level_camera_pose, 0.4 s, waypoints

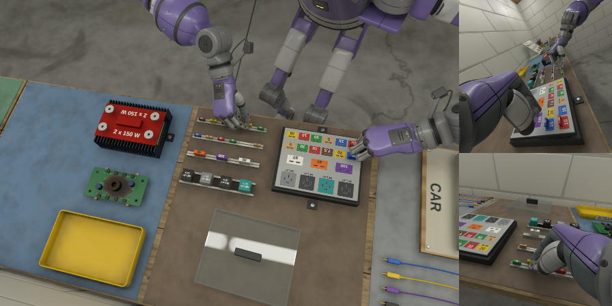R -30 793 409, 45 87 -20, -32 -5 -95, 0, tips 15 40 125, 16 55 125, 6 44 71, -10 40 62. L 230 742 299, -35 94 5, 93 34 12, 0, tips 21 -44 81, 17 -46 124, 6 -43 74, -10 -40 66. Base. Camera 827, -9 92 38, 100 9 0
R492698352545587480468495405000t500500500i500500500m500500500r500500500 L558685325465594505593534512000t500500500i500500500m500500500r500500500 B500500500

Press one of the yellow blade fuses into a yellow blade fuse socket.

R502688348545587480468495405000t501510497i501491497m500500496r500501496 Li499499500m500500499
